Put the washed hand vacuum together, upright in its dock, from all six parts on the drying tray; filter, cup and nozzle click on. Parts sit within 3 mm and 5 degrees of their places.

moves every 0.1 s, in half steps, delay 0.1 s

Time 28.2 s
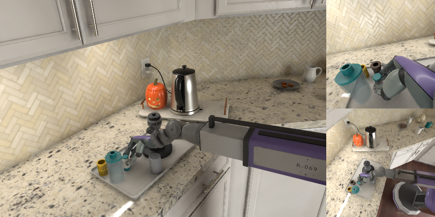C526 R459642437437566460447500585020t515529622i521564623m504564623r488558619l473560608e529610422

R508480499
R513458498500502500500
R521428492500510500500
R526406486501516498500
R530396487501520498500
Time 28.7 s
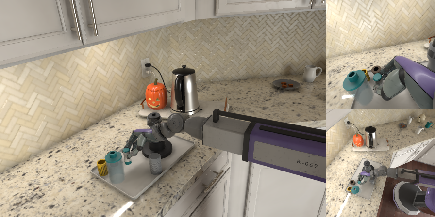C526 R462631436435566463451501587020t515529622i521564623m504564623r488558619l473560608e532603420

R534392498501522498500
R541396517501522498500
R548402537500520500500
R552418556500516500500
R554432572500512500500
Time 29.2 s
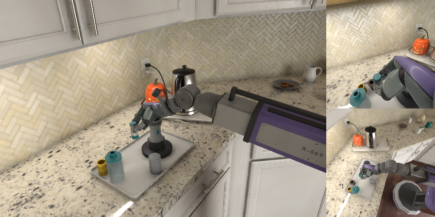C526 R472605441430568476468501595020t515529622i521564623m504564623r488558619l473560608e539581414

R555448580501510498500
R552464580
R544478568500502500500
R536486559
R527496542
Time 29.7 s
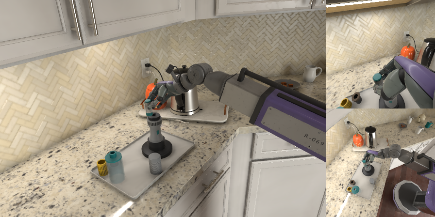C526 R485596460430568480473501596020t515529622i521564623m504564623r488558619l473560608e548570427

R519502527500502500500
R511502512
hold
hold
hold
hold
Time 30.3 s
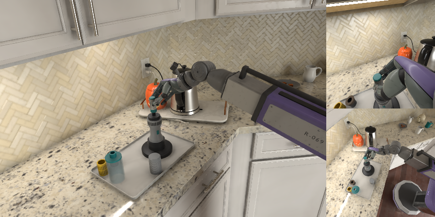C526 R488596465430568480474501597020t515529622i521564623m504564623r488558619l473560608e551570432

R503504500
R503508500500500503500
R503508500
R503508500
R503508500
R503506500
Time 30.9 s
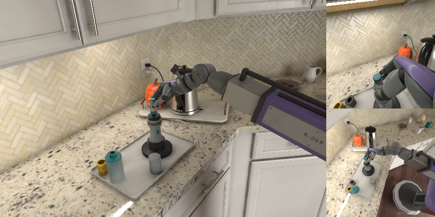C526 R488598465429568480474501597020t515529622i521564623m504564623r488558619l473560608e551573432

R503502500
hold
hold
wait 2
R503502500t501516495i500491498m500495498
R503506500t503525490i500485496m500492497
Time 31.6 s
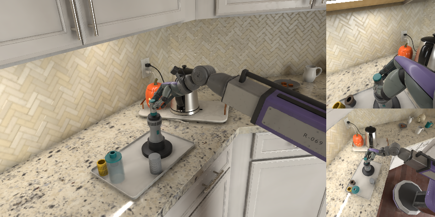C526 R488599465429568480474501597020t515529622i521564623m504564623r488558619l473560608e551574432

R503512500t503528488i500483495
R503514500t503529488i499482495m501491497
R502520501t502528488r500499500
R500524500
R500524500t501528487
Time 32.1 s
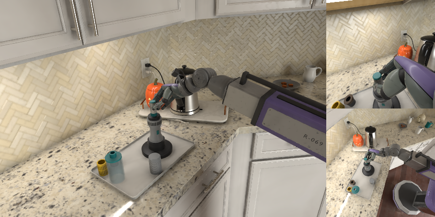C526 R488601465428567481474500597018t518531621i522564623m504563622r488558619l473560608e551575432

R499518502
R496506502
R497494500
R499488502
R500484500
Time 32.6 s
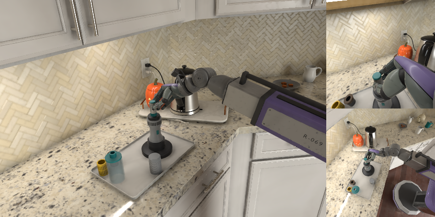C526 R488601465429568481474500597018t517531621i521565623m504564623r488557619l473560608e551575432

R503484500t503528487
hold
hold
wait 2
R503500500
R503504500
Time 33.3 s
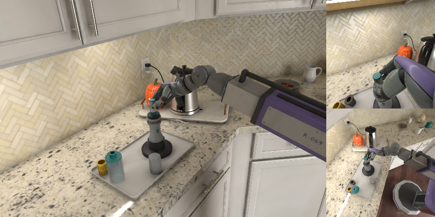C526 R488599465429568480474501597018t517531621i521565623m504564623r488557619l473560608e551573432

R503504500
R503502500
hold
R506496500
Rt504528487
